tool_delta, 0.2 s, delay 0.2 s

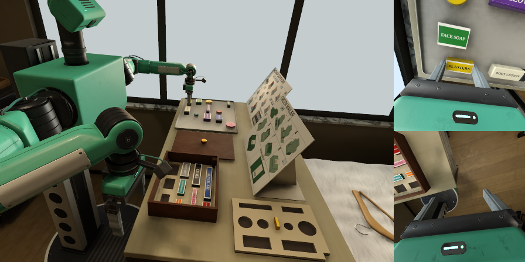R -134 434 392, 1 100 0, -19 0 -98, 110. L -22 621 1504, 0 100 0, -8 0 -100, 62. Base. Camera 1469, 2 49 87, 100 -4 0

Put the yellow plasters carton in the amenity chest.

R500500500 L500503475500500500495 B500500500
